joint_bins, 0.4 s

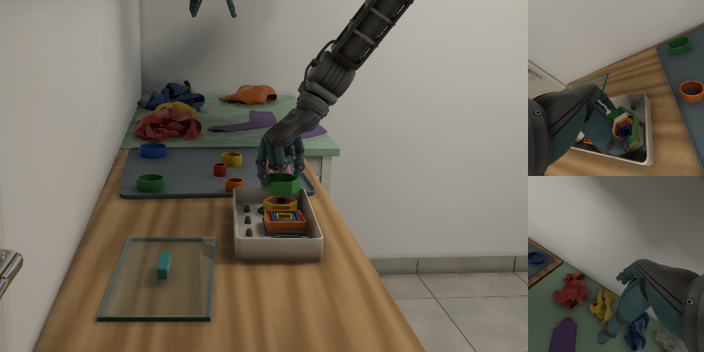R joints 47 86 -62 137 -135 61 -118, 432 -299 349, 1 1 -100, 100 0 1, 96, tips 15 -12 123, 21 106 124, 4 106 125, -13 107 122. L joints -4 85 -55 105 -5 -35 115, 330 521 77, -1 0 -100, -89 -46 1, 40, tips 14 -9 124, 16 -84 126, 6 -45 63, -11 -43 56. Torso joints 545. Base. Camera 508 1805 447, -11 -96 -27, -99 11 2

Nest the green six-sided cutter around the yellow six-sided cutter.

128 128 128 128 128 128 128 255 128 128 128 128 128 128 128 128 128 128 128 128 127 128 128 124 126 134 130 66 128 128 128 128 128 128 128 128 128 128 128 128 128 128 128 128
